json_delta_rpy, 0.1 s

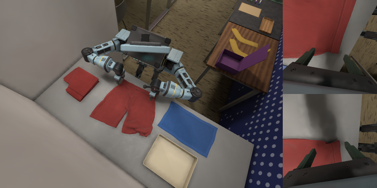R 365 -129 857, -8 -6 -99, -100 -3 8, 93. L 372 215 863, -5 0 -100, -100 -1 5, 93. Base. Camera 870 302 1907, -40 -16 -90, -45 89 4

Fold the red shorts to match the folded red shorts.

{"right": {"position": {"x": 0.8, "y": -0.2, "z": 7.3}, "rotation": {"roll": 0.4, "pitch": -0.2, "yaw": 2.7}}, "left": {"position": {"x": 3.1, "y": 1.6, "z": 9.5}, "rotation": {"roll": 0.1, "pitch": -0.3, "yaw": 2.7}}}
